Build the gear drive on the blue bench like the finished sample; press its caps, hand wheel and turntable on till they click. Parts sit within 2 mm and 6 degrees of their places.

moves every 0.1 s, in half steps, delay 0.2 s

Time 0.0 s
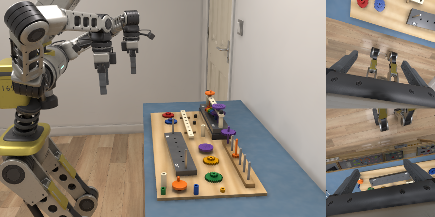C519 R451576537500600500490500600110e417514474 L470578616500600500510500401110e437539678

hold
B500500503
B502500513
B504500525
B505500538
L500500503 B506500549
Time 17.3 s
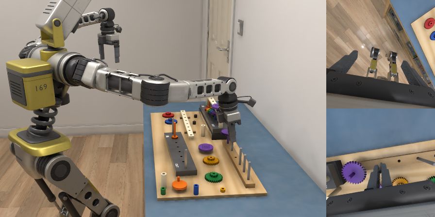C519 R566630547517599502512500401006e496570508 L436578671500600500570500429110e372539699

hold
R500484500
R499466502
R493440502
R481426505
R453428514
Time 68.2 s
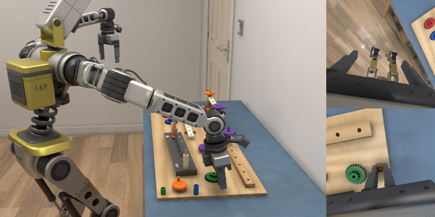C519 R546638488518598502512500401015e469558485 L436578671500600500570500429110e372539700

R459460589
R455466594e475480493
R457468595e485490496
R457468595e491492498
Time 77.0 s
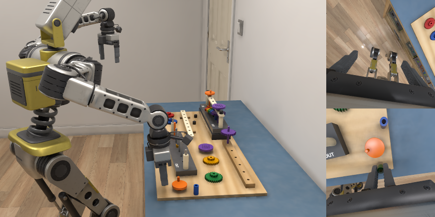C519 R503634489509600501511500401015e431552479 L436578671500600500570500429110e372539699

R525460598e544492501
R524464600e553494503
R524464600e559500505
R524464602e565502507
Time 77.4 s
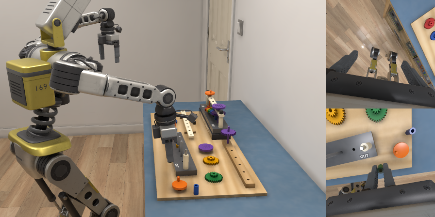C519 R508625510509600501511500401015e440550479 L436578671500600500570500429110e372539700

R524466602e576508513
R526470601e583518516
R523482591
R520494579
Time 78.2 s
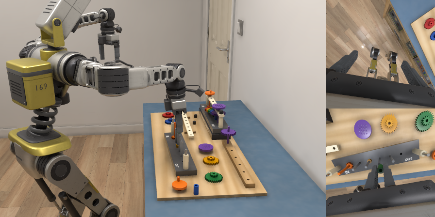C519 R516619543509600501511500401015e468554486 L436578671500600500570500429110e372539700

R500500500
hold
R500500500
R500506500
R500510500
R500512500
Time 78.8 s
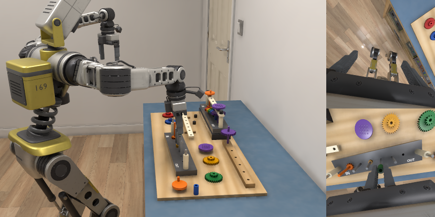C519 R516619543509600501511500401015e468555486 L436578671500600500570500429110e372539700

R500514500
R501514498
R501512498
R500508500
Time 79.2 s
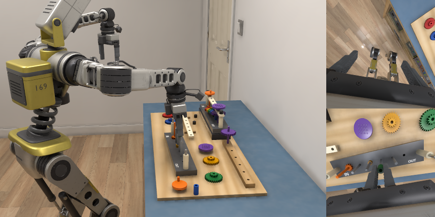C519 R516622543509600501511500401015e469554486 L436578671500600500570500429110e372539700

hold
hold
hold
R500514500
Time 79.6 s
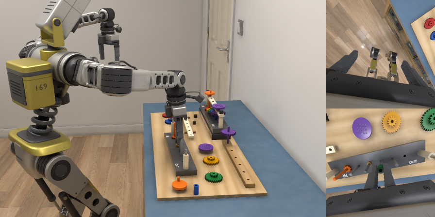C519 R517624543509600501511500401015e469554486 L436578671500600500570500429110e372539700

R500530500
R500544500
R498546499
R500540500
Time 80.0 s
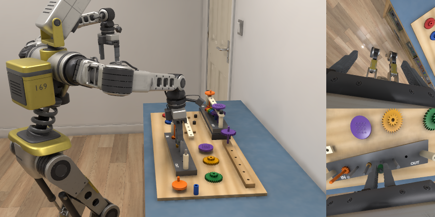C519 R517628543509600501511500401015e470555487 L436578671500600500570500429110e372539700

R500530500
R500520500
R500512500
R500506500
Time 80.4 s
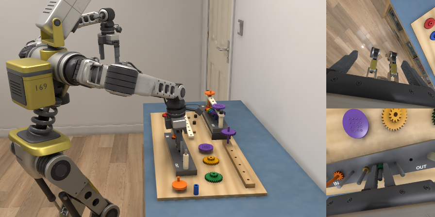C519 R516636543509600501511500401015e473555488 L436578671500600500570500429110e372539700

hold
hold
R500500500500500500511
hold
hold
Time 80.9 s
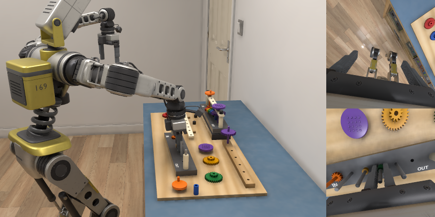C519 R516637543509600501511500401015e473555488 L436578671500600500570500429110e372539700

hold
R500496500
R500482500
R500464500
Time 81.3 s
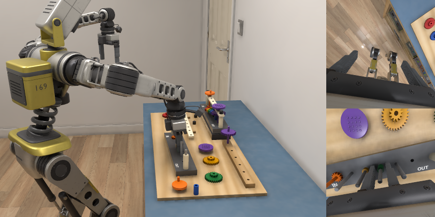C519 R516637543509600501511500401026e473555488 L436578671500600500570500429110e372539700

R500436500e482498491
R500414500e477502487
R501400493e474500485
R503396480498500499500e474498488
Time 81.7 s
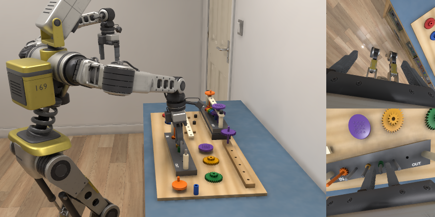C519 R516624543509600501511500401026e469555486 L436578671500600500570500429110e372539700

R507408455500500497500
R511430430
R515466408501500498500
R518502395501500496500
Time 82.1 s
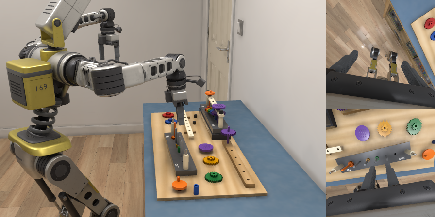C519 R517606537511599501511500401026e464554484 L436578671500600500570500429110e372539699

R519524391e444502484
R519530393499500494500e456508489
R518534395e462508491
R518536395500500497500e472510494
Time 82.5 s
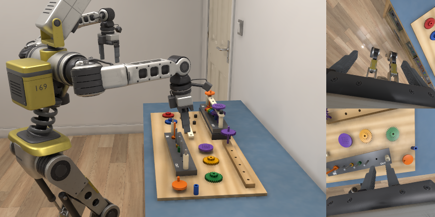C519 R521607515513599502511500401026e451553480 L436578671500600500570500429110e372539699

R517542397501500496500e481514495
R517550402499500494500e492516497
R514558420e497518498
R511562443e508520499
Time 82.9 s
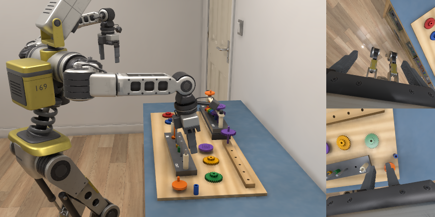C519 R525617490516599502511501401026e445556478 L436578671500600500570500429110e372539700

R506552469e506518499
R503536487e503512500
R501518496e500504500
hold
